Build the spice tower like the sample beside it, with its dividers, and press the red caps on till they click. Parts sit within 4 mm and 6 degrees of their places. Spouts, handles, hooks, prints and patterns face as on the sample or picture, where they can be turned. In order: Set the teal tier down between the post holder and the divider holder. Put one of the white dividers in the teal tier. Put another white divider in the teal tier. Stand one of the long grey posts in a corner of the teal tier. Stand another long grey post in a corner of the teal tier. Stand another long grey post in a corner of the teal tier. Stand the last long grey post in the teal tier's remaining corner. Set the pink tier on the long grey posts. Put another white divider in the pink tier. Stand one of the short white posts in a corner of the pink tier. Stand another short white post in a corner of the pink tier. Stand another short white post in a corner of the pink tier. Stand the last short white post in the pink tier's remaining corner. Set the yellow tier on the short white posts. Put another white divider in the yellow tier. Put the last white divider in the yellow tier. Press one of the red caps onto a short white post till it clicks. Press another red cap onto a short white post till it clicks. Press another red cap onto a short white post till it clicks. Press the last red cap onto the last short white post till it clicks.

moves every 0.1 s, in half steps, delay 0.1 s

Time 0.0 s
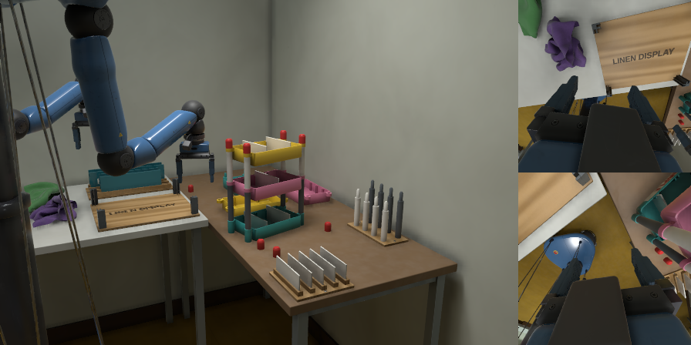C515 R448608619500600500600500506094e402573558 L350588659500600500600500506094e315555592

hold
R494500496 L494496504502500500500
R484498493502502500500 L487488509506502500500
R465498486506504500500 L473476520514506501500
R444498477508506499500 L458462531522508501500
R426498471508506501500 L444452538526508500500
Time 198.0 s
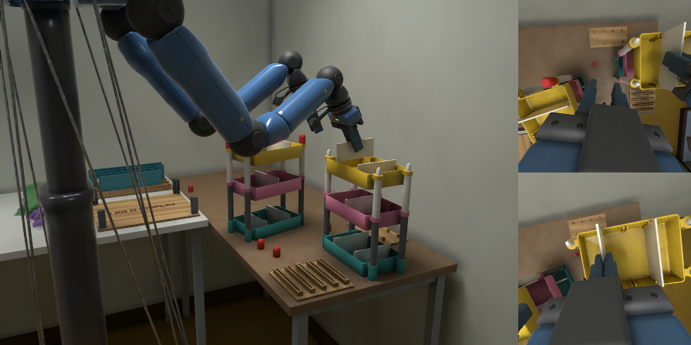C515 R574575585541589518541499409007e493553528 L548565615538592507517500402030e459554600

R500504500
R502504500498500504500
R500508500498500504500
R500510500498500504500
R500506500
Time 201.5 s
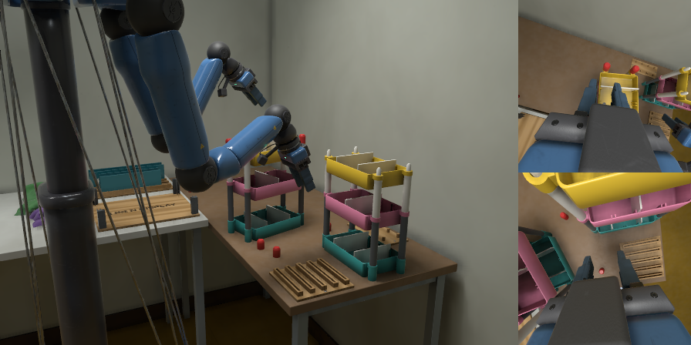C515 R533606577538591516540499408046e462570507 L501547655557573538556500417030e427568605

R456588501 L491496509502496498500
R458590503
R460590503502500500500
R460588503
R460584503
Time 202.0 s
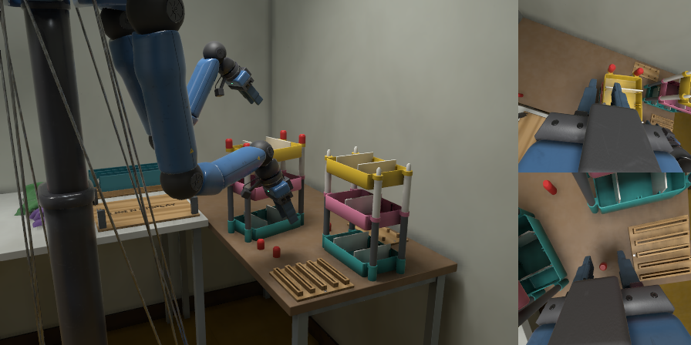C515 R522631578538591516540500408046e456572501 L499546656557572540557500418030e427568605

R464574502
R474554504
R484532503 L500498500
R494514500
hold
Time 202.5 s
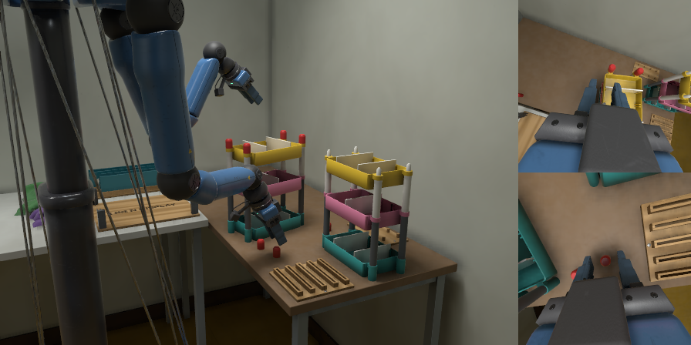C515 R516644578538591516540500408046e455572501 L499546656557572540557500418030e427568605

hold
hold
hold
R498512500
R498524502500502502500
R498536502
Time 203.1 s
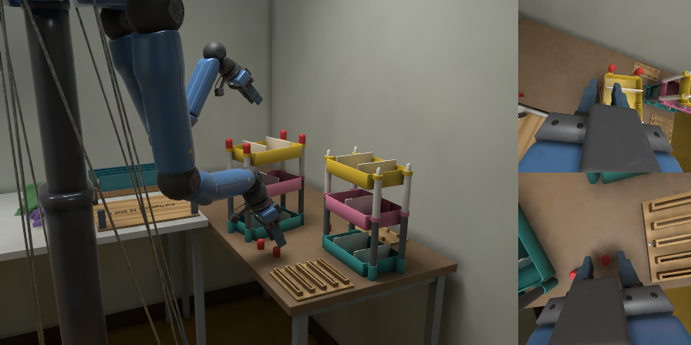C515 R515647579537591516539500408046e456572502 L499546656557572540557500418030e427568605

R500544502
R500538500
R500524500
R500512500
hold
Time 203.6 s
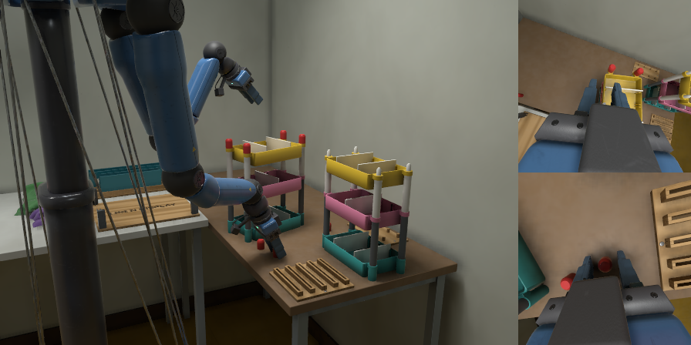C515 R516656579537592516539500408046e457571505 L499546656557572540557500418030e427568605

R498500498
R498500498500500500460
R500500500500500500460
R500498500500498500460
R500498500
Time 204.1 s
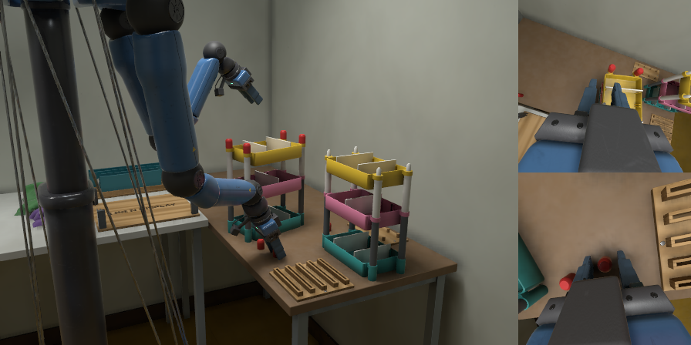C515 R515656579537592516540500408038e457571505 L499546656557572540557500418030e427568605

R500500500500500500462
hold
hold
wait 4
R500488500
R502472500
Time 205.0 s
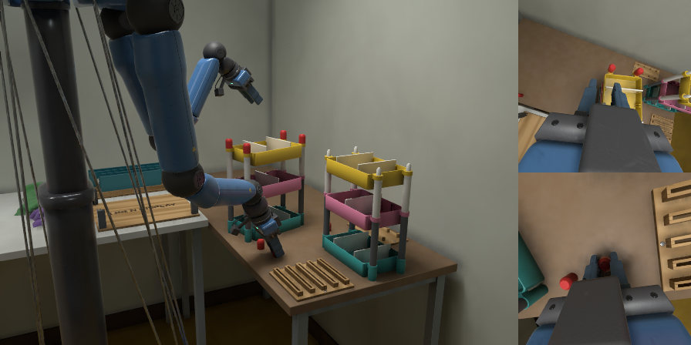C515 R515655579537591516540500408023e457571504 L499546656557572540557500418030e427568605

R510448503
R520430507
R531418510500498500500
R539412512500496500500
R541410513
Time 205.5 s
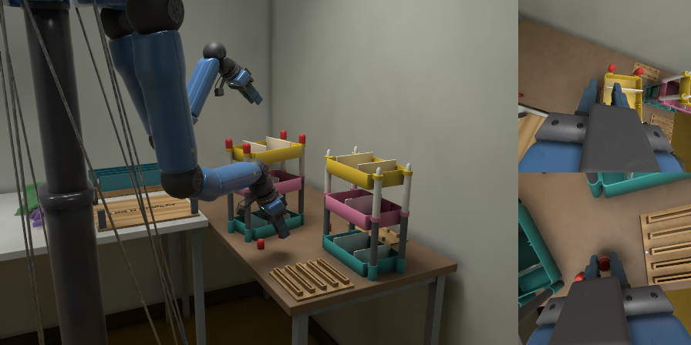C515 R522635581536592517541501409023e457571504 L499546656557572540557500418030e427568605

R541410513498498500500
R537410514498496500500
R535408514
R533408514500498500500
R531406516500498500500
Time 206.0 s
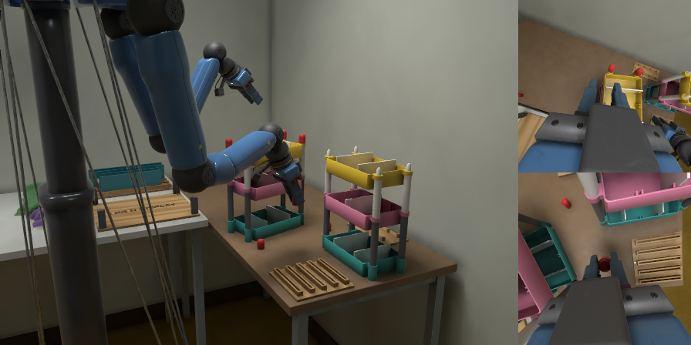C515 R532609584536592518544500410023e464569511 L499546656557572540557500418030e427568605

R529406516500498500500
R527406516498496502500
R531408520
R538412524500498500500
R548420525500496498500
